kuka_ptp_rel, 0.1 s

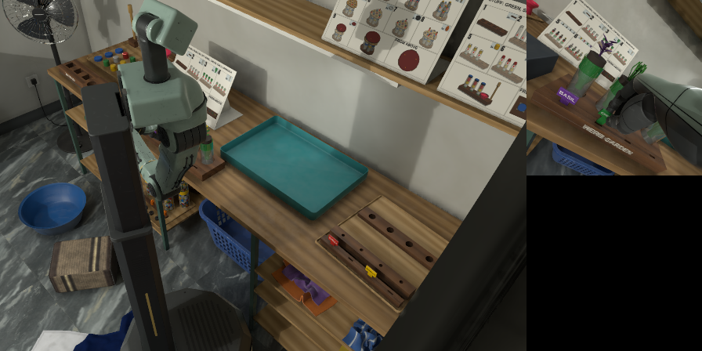R joints -106 22 85 -56 -93 71, 103 596 100, 31 13 -94, 86 38 34, 0, tips 20 46 149, 31 65 150, 8 65 150, -13 51 67. Torso joints 661. Base. Camera -116 -1086 1400, 28 68 -68, 93 -36 3

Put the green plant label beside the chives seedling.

PTP_REL {A1 0.01, A2 -0.01, A3 -0.40, A4 0.02, A5 0.23, A6 0.33}
